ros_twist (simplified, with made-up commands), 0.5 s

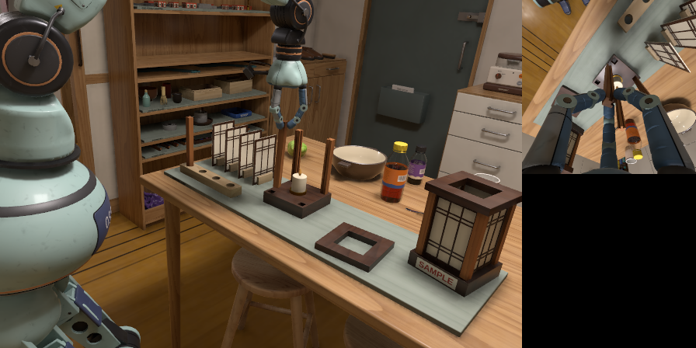R 479 171 240, 0 0 -100, 74 67 0, 15, tips 0 -15 146, 14 9 148, -14 8 148. Base. Camera 156 -765 510, 26 89 -38, 96 -26 6

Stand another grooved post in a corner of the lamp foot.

twist: {linear: {x: 0.051, y: -0.060, z: -0.017}, angular: {x: 0.00, y: 0.00, z: -0.27}}
gripper: {position: 0.000}
thumb: {thumb_x: 0.000, thumb_y: 0.000, thumb_z: 0.000}
index: {index_x: 0.000, index_y: 0.000, index_z: 0.000}
middle: {middle_x: 0.000, middle_y: 0.000, middle_z: 0.000}
cmd_vel: {linear: {x: 0.000, y: 0.000}, angular: {z: 0.000}}
